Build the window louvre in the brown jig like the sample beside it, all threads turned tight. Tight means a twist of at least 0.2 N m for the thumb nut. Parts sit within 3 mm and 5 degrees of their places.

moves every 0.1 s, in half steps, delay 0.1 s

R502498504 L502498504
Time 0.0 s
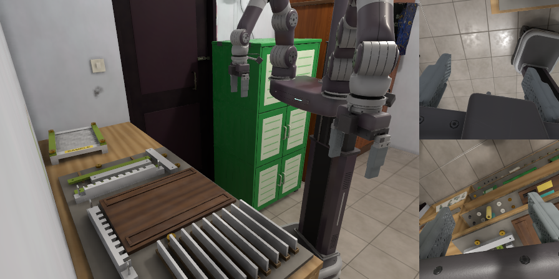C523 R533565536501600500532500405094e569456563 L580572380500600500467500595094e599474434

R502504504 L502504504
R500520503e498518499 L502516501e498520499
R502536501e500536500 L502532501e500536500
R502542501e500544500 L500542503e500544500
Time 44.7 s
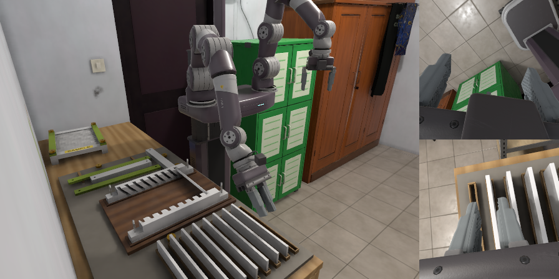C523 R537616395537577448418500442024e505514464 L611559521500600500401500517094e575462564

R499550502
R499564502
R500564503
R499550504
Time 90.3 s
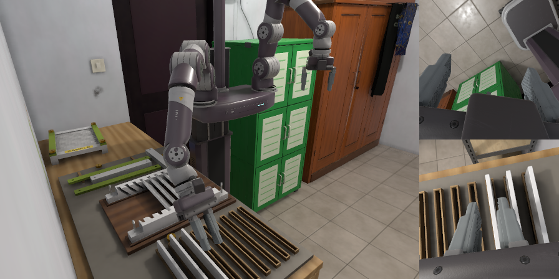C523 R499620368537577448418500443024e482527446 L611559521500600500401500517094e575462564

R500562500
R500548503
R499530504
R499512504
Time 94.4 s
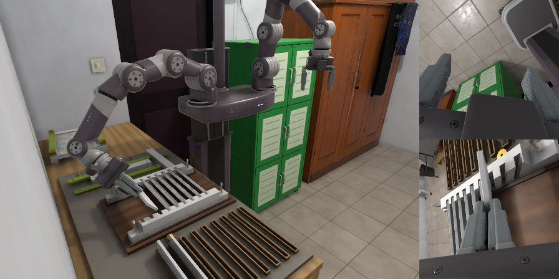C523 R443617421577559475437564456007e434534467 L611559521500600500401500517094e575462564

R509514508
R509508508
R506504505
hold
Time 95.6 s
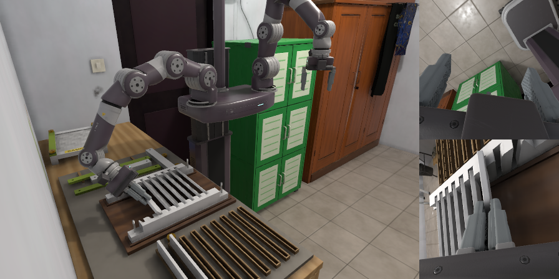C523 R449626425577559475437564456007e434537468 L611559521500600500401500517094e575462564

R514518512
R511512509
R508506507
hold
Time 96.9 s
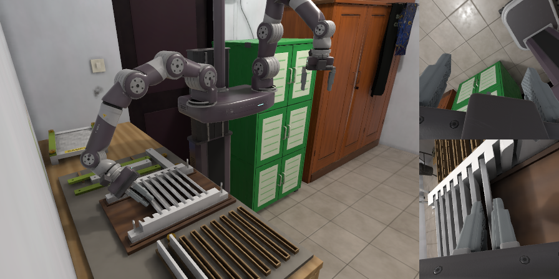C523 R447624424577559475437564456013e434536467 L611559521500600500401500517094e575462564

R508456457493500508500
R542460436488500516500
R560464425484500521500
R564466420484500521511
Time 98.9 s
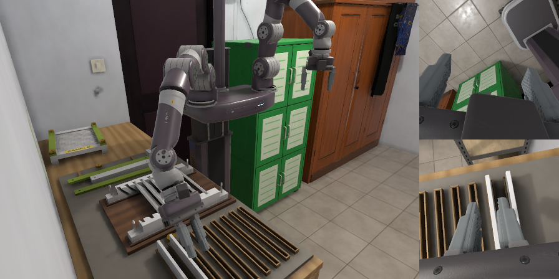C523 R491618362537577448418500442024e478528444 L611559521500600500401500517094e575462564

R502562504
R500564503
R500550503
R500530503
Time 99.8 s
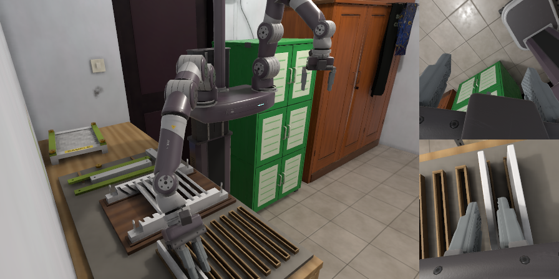C523 R491633362537577448418500442024e478542443 L611559521500600500401500517094e575462564

hold
hold
hold
R500484503
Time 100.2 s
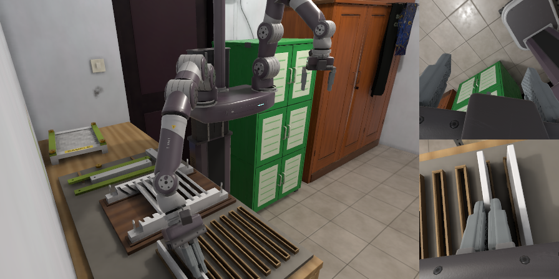C523 R491633362537577447418499442007e478542443 L611559521500600500401500517094e575462564

R500464503
R500446503
R500436503
R488438516504500495500
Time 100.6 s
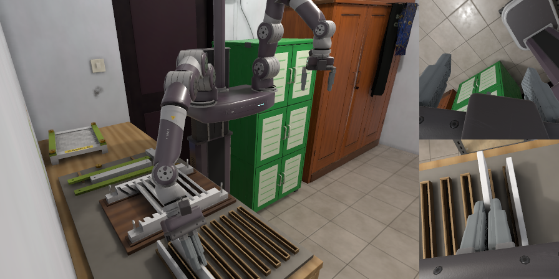C523 R491623362537577447418499443007e478533444 L611559521500600500401500517094e575462564

R465452541508500488500
R445462558512500484500
R437466567514500481500
R435468568516500479500
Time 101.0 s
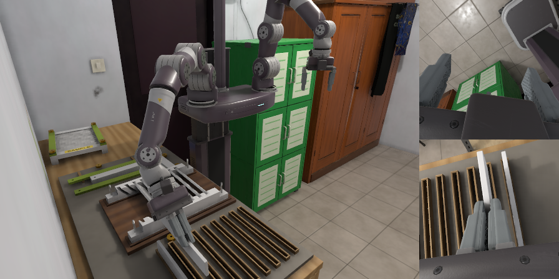C523 R480614373545576452418512444007e469523448 L611559521500600500401500517094e575462564

R436472571516498479500
R434480573516498479500
R431486573516500479500
R431492573516500479500
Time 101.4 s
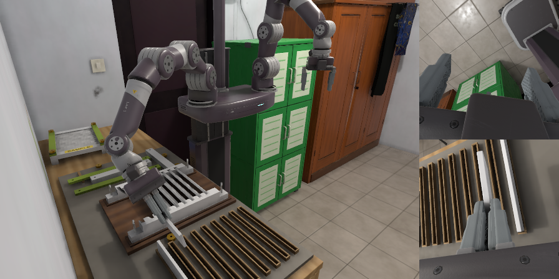C523 R468610386555573460421529445007e460520453 L611559521500600500401500517094e575462564

R431498573516498479500
R431504573516498479500
R433504571516500479500
R433506571516500479500
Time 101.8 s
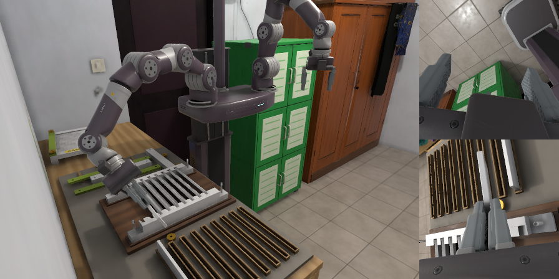C523 R453610401566568468428547449007e447523459 L611559521500600500401500517094e575462564

R433510571514500481500
R442510564513500482500
R457506550510500485500
R474504533505500491500
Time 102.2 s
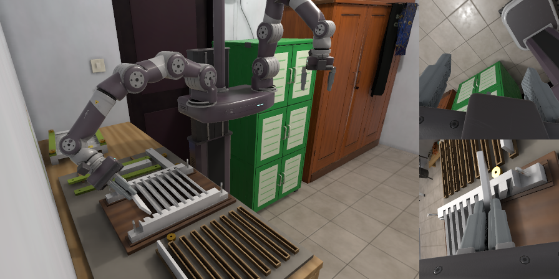C523 R438611415576560474436563455007e433534466 L611559521500600500401500517094e575462564

R491502513503500497500
hold
R502498501
hold
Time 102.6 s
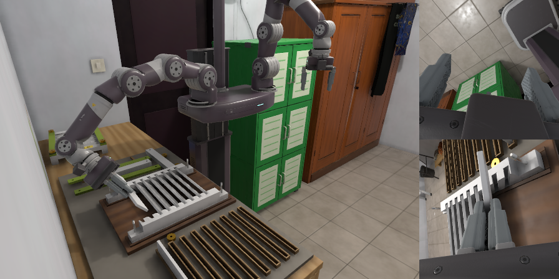C523 R437612417577559475437564456007e432535467 L611559521500600500401500517094e575462564

R502508504
R503526503
R506532502
R507526504500500500500
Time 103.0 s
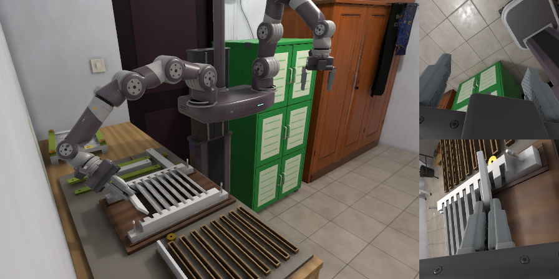C523 R437617417577559475437564456007e432540467 L611559521500600500401500517094e575462564

R509518508
R511512509
R508506507
hold
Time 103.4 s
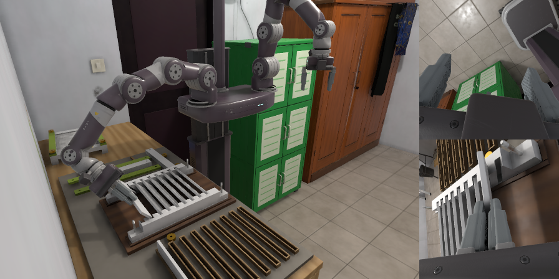C523 R439620418577559475437564456007e432541467 L611559521500600500401500517094e575462564

hold
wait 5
R506506505
R513516509
R518520513
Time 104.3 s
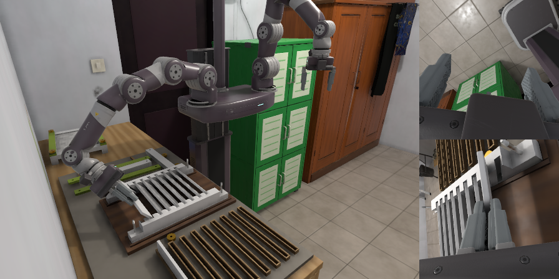C523 R439621419577559475437564456007e432541467 L611559521500600500401500517094e575462564

R518520513
R516520512
R517520514
R515518513
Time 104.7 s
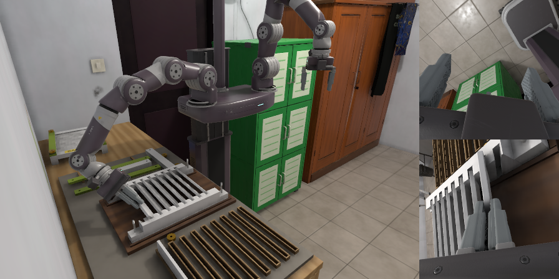C523 R443626421577559475437564456007e433542467 L611559521500600500401500517094e575462564

R512512510
R506506505
hold
R502498501
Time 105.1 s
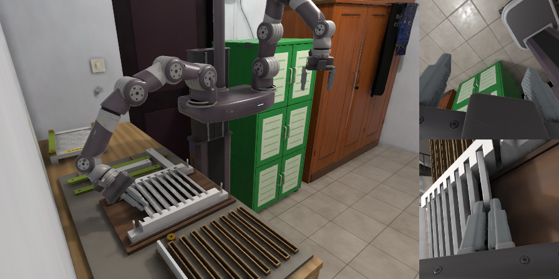C523 R445629423577559475437564456007e434543467 L611559521500600500401500517094e575462564

hold
R502498501500500500510
R502498501500500500506
R499496502
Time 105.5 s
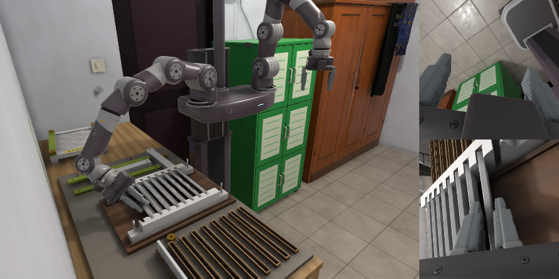C523 R445629423577559475437564456013e434543467 L611559521500600500401500517094e575462564

R491484495
R482468487
R475460483
R477456478499500502500
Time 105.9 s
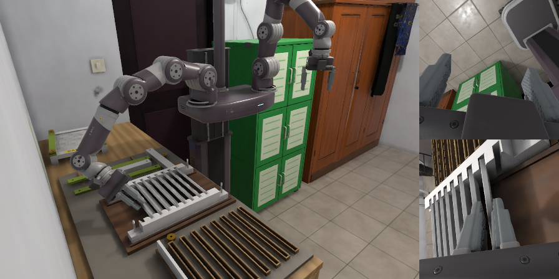C523 R441624420577559475437564456013e433542467 L611559521500600500401500517094e575462564

R508456457492500506500
R541460435485500514500
R560464422481502518500
R564464418480502520511
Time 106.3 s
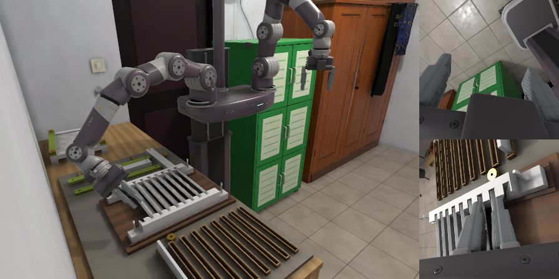C523 R446616409573562471433556452013e437535463 L611559521500600500401500517094e575462564

R562470416480502520500
R562480413477502520500
R563490412477502520500
R565496413479502521500
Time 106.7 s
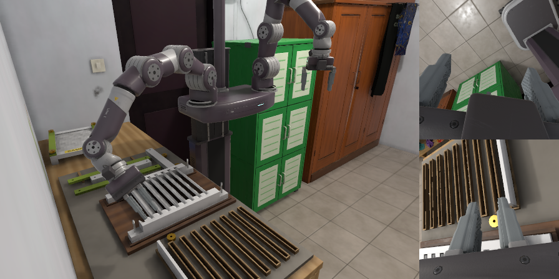C523 R459611390562567460425537445024e449526456 L611559521500600500401500517094e575462564

R565502413479502521500
R563506412479504521500
R563510412477504520500
R562512416477502520500
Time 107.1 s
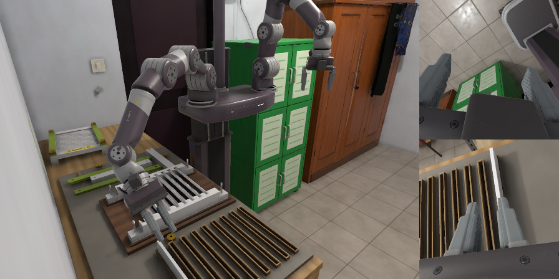C523 R475613368549569447419514442024e465529448 L611559521500600500401500517094e575462564

R552510431481502518500
R538506451487502512500
R518500476492502506500
R505498494
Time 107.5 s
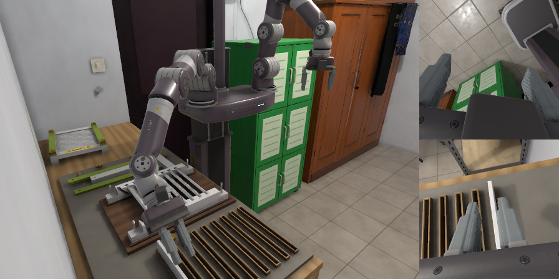C523 R484615356543568441419501442024e472533445 L611559521500600500401500517094e575462564

hold
hold
hold
hold
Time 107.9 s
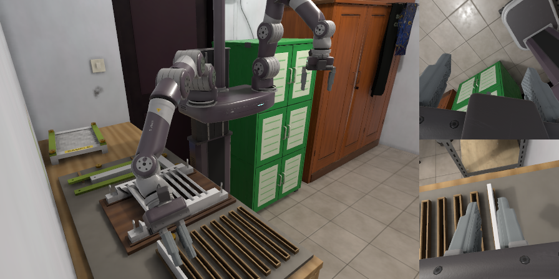C523 R484615356542568440418500442024e472534444 L611559521500600500401500517094e575462564

R500524503
R499550504
R500564503
R500564503
